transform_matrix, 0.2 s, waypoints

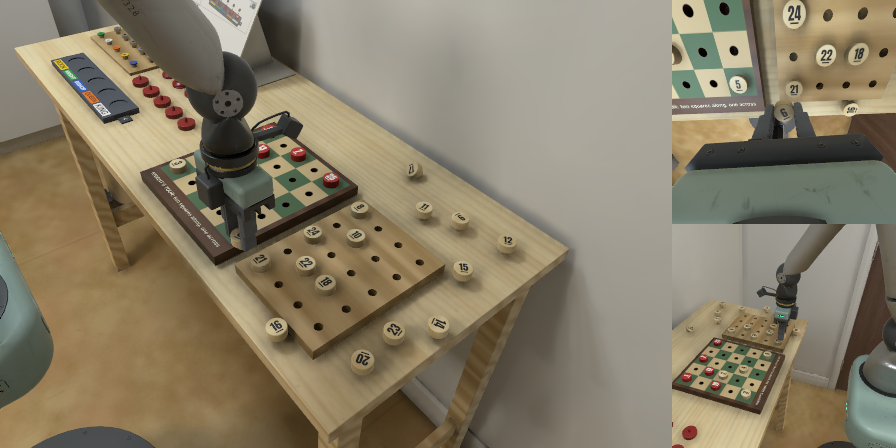R 400 -97 81, 0 0 -100, 5 -100 0, 27. Camera 159 -577 588, 48 56 -68, 78 -63 4
matrix: 0.999 0.050 0.002 0.400 0.050 -0.999 -0.004 -0.097 0.002 0.004 -1.000 0.081; gripper: 0.027

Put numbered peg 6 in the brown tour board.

matrix: 0.999 -0.054 0.002 0.433 -0.054 -0.999 -0.005 -0.065 0.002 0.004 -1.000 0.081; gripper: 0.000
